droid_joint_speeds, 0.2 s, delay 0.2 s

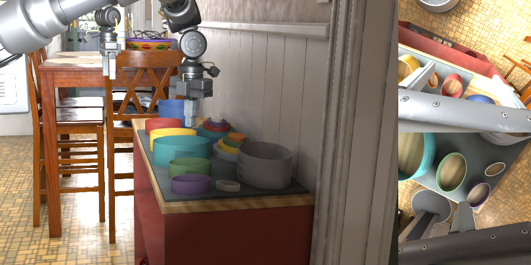R joints 119 25 -126 102 -62 21 -49, 534 -224 184, -1 0 -100, 55 -84 -1, 0. L joints -36 136 34 122 -61 24 155, 439 370 249, 0 0 -100, 0 100 0, 110. Torso joints 677. Base. Camera 86 -1366 451, 37 90 -23, 92 -38 2

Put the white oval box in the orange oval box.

[-0.24, 0.05, 0.07, -0.44, -0.13, -0.01, 0.87, 1.00, 0.00, 0.00, 0.00, -0.01, 0.00, 0.00, -0.01, 0.00, 0.000, 0.000, 0.000, 0.00]
